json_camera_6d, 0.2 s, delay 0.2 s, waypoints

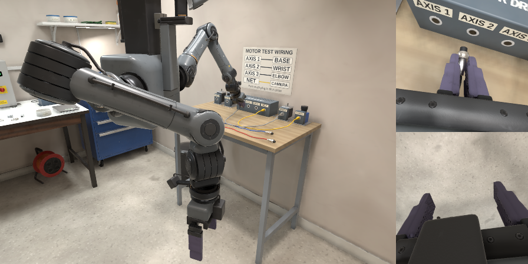R 15 260 597, 0 93 36, -37 33 -87, 94. L 309 -189 1702, 45 49 75, 76 23 -60, 13. Base. Camera 497, 0 -93 -36
{"right": {"position": [0.015, 0.260, 0.597], "rotation": [0.930, 0.128, -0.344, -0.367, 0.333, -0.869], "gripper": 0.094}, "left": {"position": [0.309, -0.189, 1.702], "rotation": [0.467, -0.842, 0.271, 0.763, 0.228, -0.605], "gripper": 0.013}, "base": [0.000, 0.000, 0.000]}

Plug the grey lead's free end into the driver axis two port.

{"right": {"position": [0.015, 0.260, 0.597], "rotation": [0.930, 0.129, -0.343, -0.367, 0.333, -0.869], "gripper": 0.094}, "left": {"position": [0.325, -0.182, 1.715], "rotation": [0.532, -0.820, 0.211, 0.676, 0.261, -0.689], "gripper": 0.000}, "base": [0.000, 0.000, 0.000]}
